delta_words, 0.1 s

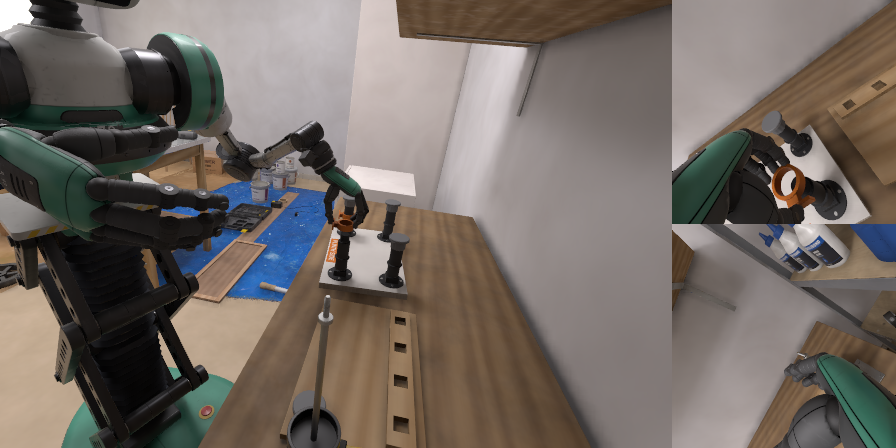R -136 93 303, 72 3 69, 63 39 -67, 96, tips 15 -12 123, 21 106 124, 4 106 125, -13 107 122, -28 104 102. L 47 324 729, -1 100 1, -100 -1 10, 46, tips 15 -19 124, 21 -80 125, 3 -80 125, -12 -71 122, -27 -84 110. Base. Camera 503, 4 42 91, 100 -9 0

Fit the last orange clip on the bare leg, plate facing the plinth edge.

R right 0 L right 1 down 18 tipaway 0 close 15t504459484i499528493m501517496r500499500l500499500 B500500500
